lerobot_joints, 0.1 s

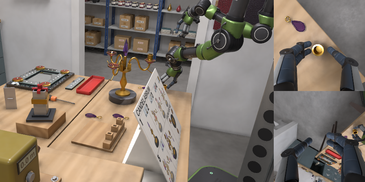R joints -19 -2 115 -38 -63 -125, 565 -139 315, 41 2 -91, -80 49 -34, 38, tips 0 -28 146, 12 27 146, -12 27 146. L joints -17 0 71 35 -59 64, 481 70 34, 39 7 -92, -30 -93 -19, 42, tips 0 30 146, 12 -29 147, -12 -29 147. Torso joints 833. Base. Camera -289 1292 602, 58 -72 -39, -75 -65 9
{"right_j1.pos": -18.6, "right_j2.pos": -2.2, "right_j3.pos": 114.7, "right_j4.pos": -38.1, "right_j5.pos": -63.2, "right_j6.pos": -125.4, "right_grip.pos": 30, "right_thumb_x.pos": 0.0, "right_thumb_y.pos": -28.1, "right_thumb_z.pos": 145.5, "right_index_x.pos": 11.5, "right_index_y.pos": 27.2, "right_index_z.pos": 146.1, "right_middle_x.pos": -11.5, "right_middle_y.pos": 26.7, "right_middle_z.pos": 146.3, "left_j1.pos": -16.7, "left_j2.pos": -0.1, "left_j3.pos": 71.0, "left_j4.pos": 35.4, "left_j5.pos": -59.0, "left_j6.pos": 64.2, "left_grip.pos": 33, "left_thumb_x.pos": 0.0, "left_thumb_y.pos": 30.3, "left_thumb_z.pos": 145.8, "left_index_x.pos": 11.5, "left_index_y.pos": -28.9, "left_index_z.pos": 146.7, "left_middle_x.pos": -11.5, "left_middle_y.pos": -29.3, "left_middle_z.pos": 147.1, "t1.pos": 833.4, "forward.pos": 0.0, "left.pos": 0.0, "turn_left.pos": 0.0}

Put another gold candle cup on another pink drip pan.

{"right_j1.pos": -18.6, "right_j2.pos": -2.2, "right_j3.pos": 114.7, "right_j4.pos": -38.1, "right_j5.pos": -63.2, "right_j6.pos": -125.4, "right_grip.pos": 30, "right_thumb_x.pos": 0.0, "right_thumb_y.pos": -27.3, "right_thumb_z.pos": 145.5, "right_index_x.pos": 11.5, "right_index_y.pos": 27.3, "right_index_z.pos": 146.1, "right_middle_x.pos": -11.5, "right_middle_y.pos": 26.8, "right_middle_z.pos": 146.2, "left_j1.pos": -16.7, "left_j2.pos": -0.1, "left_j3.pos": 71.1, "left_j4.pos": 35.4, "left_j5.pos": -59.0, "left_j6.pos": 64.2, "left_grip.pos": 25, "left_thumb_x.pos": 0.0, "left_thumb_y.pos": 24.3, "left_thumb_z.pos": 145.8, "left_index_x.pos": 11.5, "left_index_y.pos": -23.9, "left_index_z.pos": 146.7, "left_middle_x.pos": -11.5, "left_middle_y.pos": -23.3, "left_middle_z.pos": 147.1, "t1.pos": 833.4, "forward.pos": 0.0, "left.pos": 0.1, "turn_left.pos": 0.0}
